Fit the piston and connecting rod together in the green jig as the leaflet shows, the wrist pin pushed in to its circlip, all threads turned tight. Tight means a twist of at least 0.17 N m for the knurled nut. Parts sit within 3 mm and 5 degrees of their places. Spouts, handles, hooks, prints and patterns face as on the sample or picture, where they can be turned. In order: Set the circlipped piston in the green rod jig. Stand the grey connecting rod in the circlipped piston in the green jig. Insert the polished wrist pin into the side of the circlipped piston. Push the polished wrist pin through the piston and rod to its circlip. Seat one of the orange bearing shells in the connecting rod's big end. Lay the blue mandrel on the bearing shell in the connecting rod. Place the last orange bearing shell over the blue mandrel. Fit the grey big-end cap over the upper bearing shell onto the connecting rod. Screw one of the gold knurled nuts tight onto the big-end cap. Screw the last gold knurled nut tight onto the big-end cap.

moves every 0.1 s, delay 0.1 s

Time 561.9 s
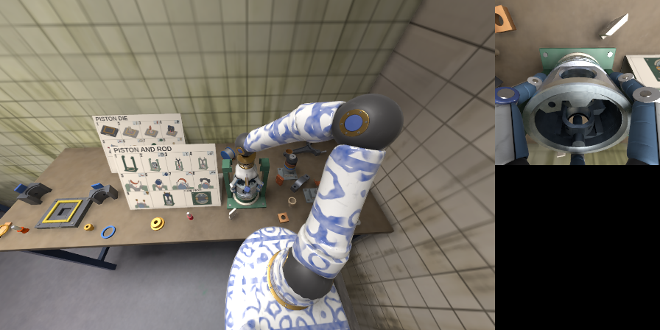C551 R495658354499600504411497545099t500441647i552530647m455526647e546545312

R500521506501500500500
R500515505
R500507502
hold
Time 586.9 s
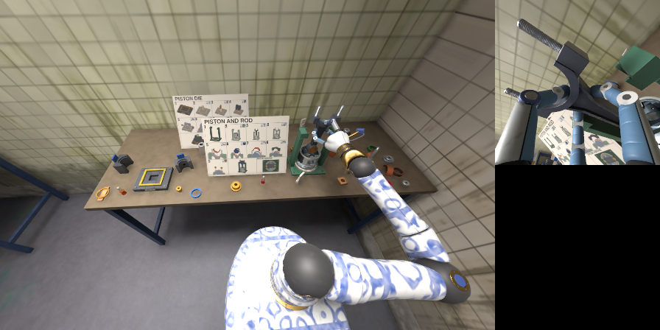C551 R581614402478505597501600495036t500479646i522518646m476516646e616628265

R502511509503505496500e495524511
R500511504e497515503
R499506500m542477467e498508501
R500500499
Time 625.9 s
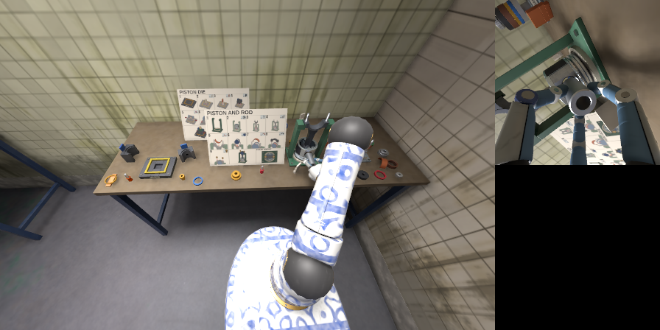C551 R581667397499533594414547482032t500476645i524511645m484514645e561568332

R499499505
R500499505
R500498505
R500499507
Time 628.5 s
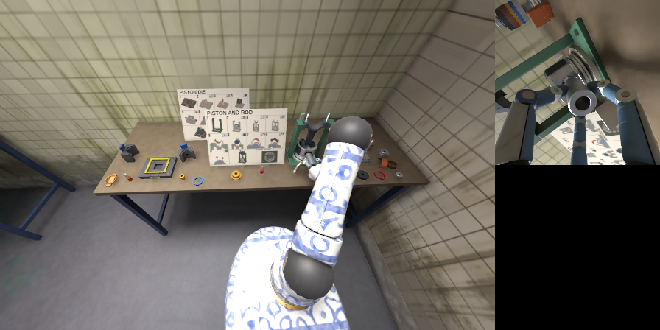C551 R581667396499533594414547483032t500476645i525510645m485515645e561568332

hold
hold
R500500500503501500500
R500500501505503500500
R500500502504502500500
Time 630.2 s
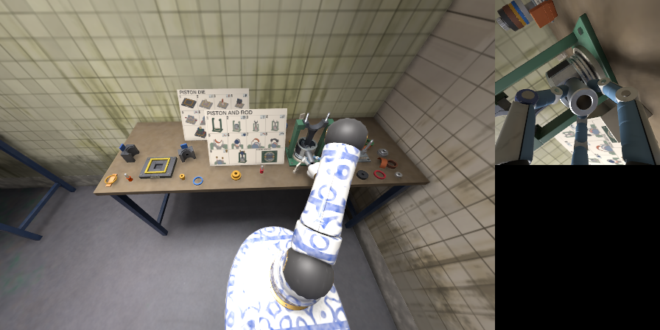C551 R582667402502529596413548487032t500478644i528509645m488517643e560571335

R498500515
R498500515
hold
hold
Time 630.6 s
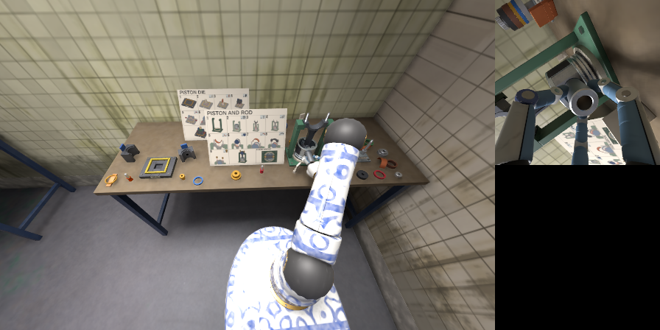C551 R582667403502529596413548488032t500478644i527509645m488517643e560571336

hold
hold
R498500506
R499500500
R499500495
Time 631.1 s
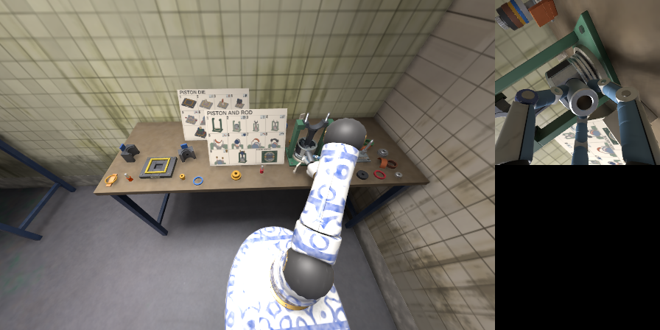C551 R582667402502528596413548488032t500477644i527509646m488517643e560571335

R499499490
R499499486
R500499484t500521489i470487483m524481482
R500499488
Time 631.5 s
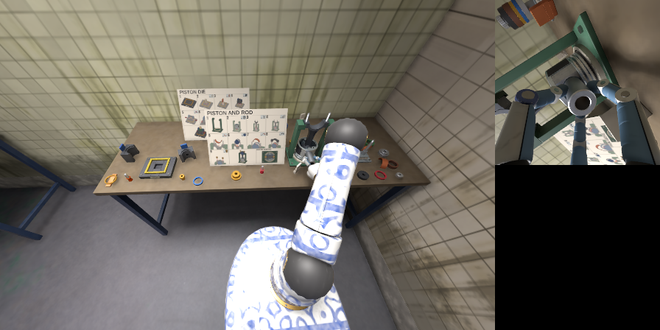C551 R581667398502528596413548488032t500476645i525510646m485514645e561571334

R500499494
hold
hold
hold
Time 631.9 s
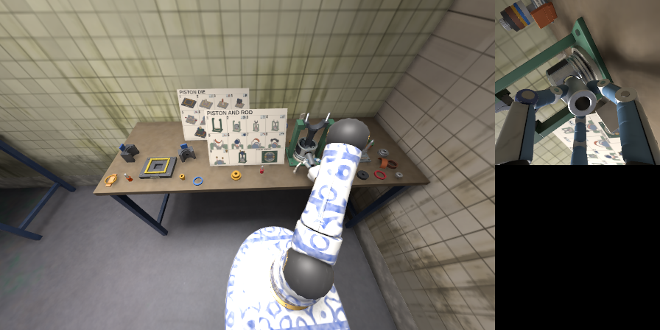C551 R581667396501528596413548487032t500477645i526510645m486515645e561571334

R500499500501500500500i471486484m525482482
R500499503502499500500
R500500505502499500500
R499499505e504503500
R499498505501500500500
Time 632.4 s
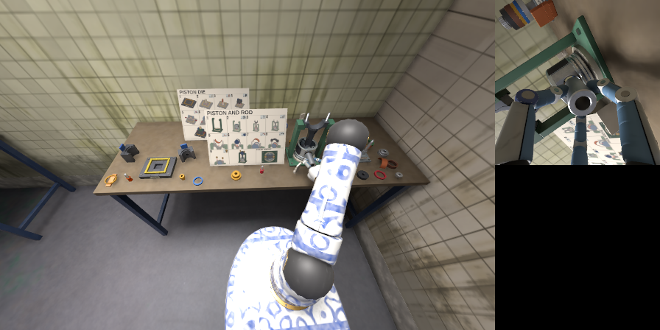C551 R581668398501527596413548487032t500477645i526509645m487516644e562572334

R500498505
R499499506
R498500508
R498500508
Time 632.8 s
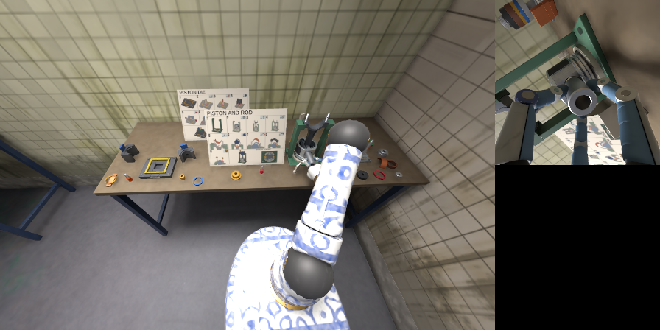C551 R581667400501526597413548488032t500477644i528508645m488516644e562572335

R498499509
R498499511
R498500512
R498500513t500519491i466488482m519478484
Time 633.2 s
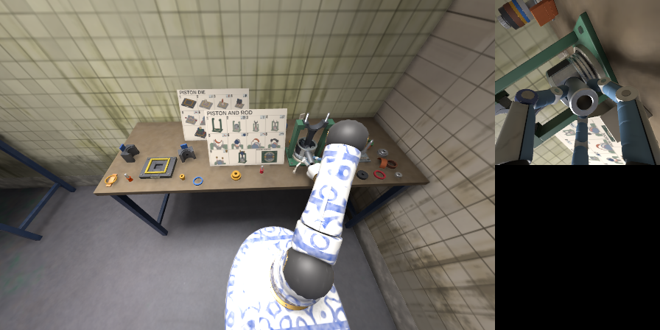C551 R581667401501526596413548488032t500478644i528508645m489518643e562572335

R497500514
R497500515
R497500517
R497500518
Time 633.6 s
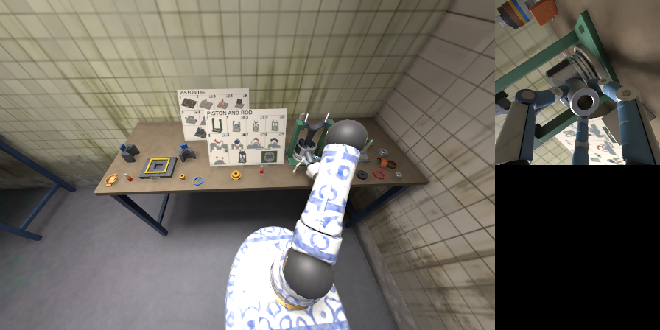C551 R581667403501526596413548488032t500478643i529508645m490518643e561573336

R497500518
R497500517
R497500516
hold
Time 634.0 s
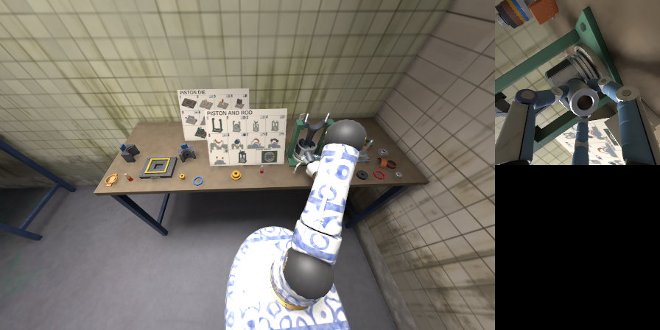C551 R581667405501526596413548488032t500478643i528508645m490518643e561573336

hold
hold
hold
R497501505
R497501500t500514494i474489488m517486489
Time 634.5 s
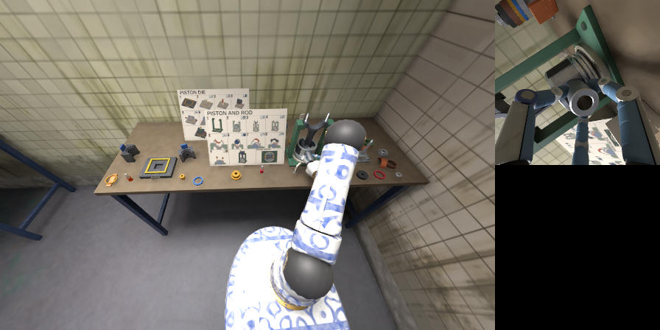C551 R581667405501526597413548488032t500478644i528508645m489517643e561573336

R498501499t500505498i490497497m506494497
Rt500500499i500501500m500501500
Rt500499500i501501500
Rt500499500i501501500m499501500
Rt500499500i501501500m498501500
Rt500494500i503504500m492503500
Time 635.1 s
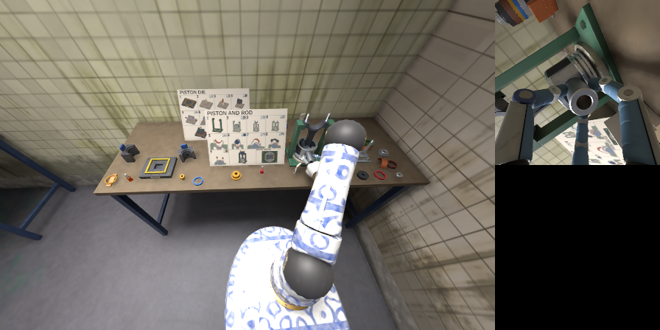C551 R581667404501526597413548488037t500475644i531509646m488519644e561573335

Rt500489502i504508501m485502502
Rt500488502i502508500m484501502
Rt500493502i500505501m488499502
R500500498t500498501i499503500m493499501
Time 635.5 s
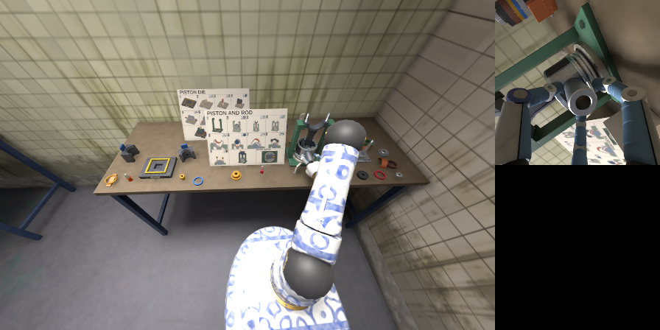C551 R581667404501526597413548488055t500464646i534516646m474520645e561573335

R500500492497502503500m496499501
R500500485493504506500i499501500
R500501479490506508500
R501502475488506509500
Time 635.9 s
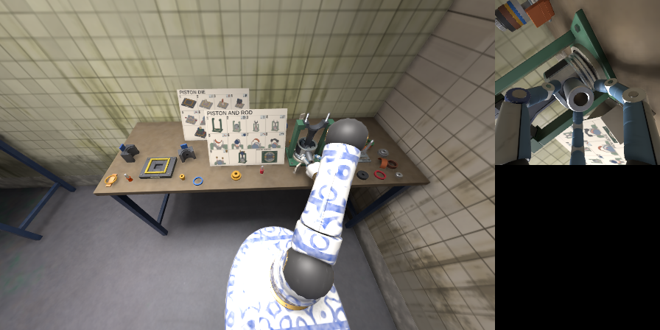C551 R581668399503532595410542488058t500463646i532518646m469519646e560568332

R501501474488506510500
R501501476489506509500
R501501481491505507500
R500501486493504506500
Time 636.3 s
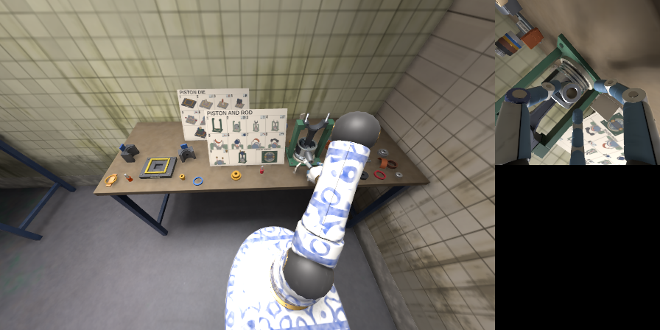C551 R581669389506548588405528491058t500463646i532518646m469519647e559560326

R500500492
hold
R500500500499500500500
hold
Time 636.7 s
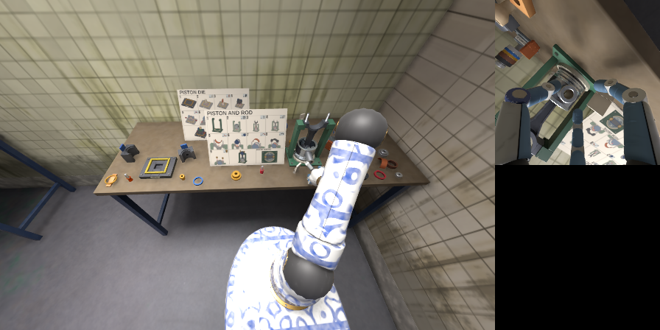C551 R582669386506552585403524492058t500463646i532518646m469519647e559558325

hold
hold
Rt500510502i496499502m502498502
Rt500532502i492498506m506496506
Rt500552494i487497509m510493508
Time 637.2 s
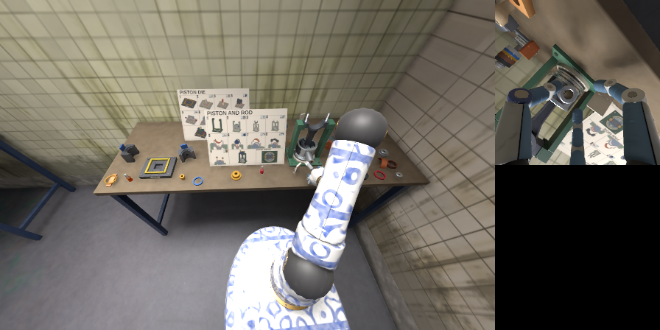C551 R582669386506552585403524492049t500474649i530518649m469518649e559558325

Rt500558483i482493506m516490506
Rt500542481i487495503m511493503
R500500500i492497500
Rt500506495i496498500m504497500
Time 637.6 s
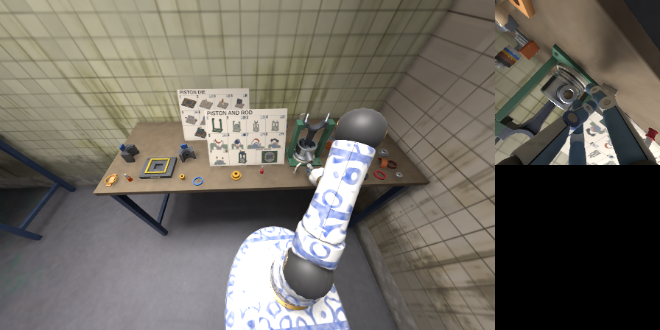C551 R582669386506552585403524492033t500531632i516514656m482510655e559558325

Rt500496503i496497497m505497497
Rt500485510i495494485m507496485
Rt500473515i498495467m504498467
Rt500474512i503498459m496503459
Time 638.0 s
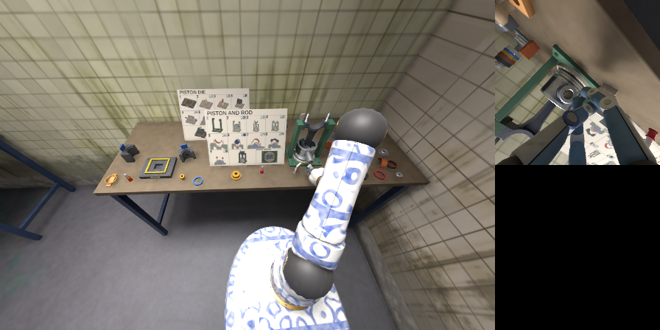C551 R582669386506552585403524492010t500520639i508506642m492504641e559558325

Ri508503470m492505468
Rt500485507
Rt500493502i503503495m497503496
Ri503502497m498501498
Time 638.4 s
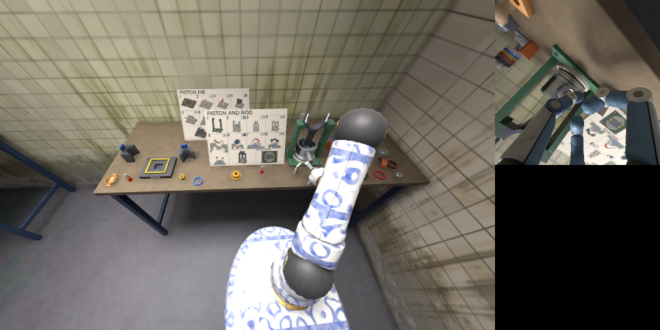C551 R582669386506552585403524492009t500502646i515508612m484509610e559558325

R500500501i501501496
R499500508
R498500515
R498501517
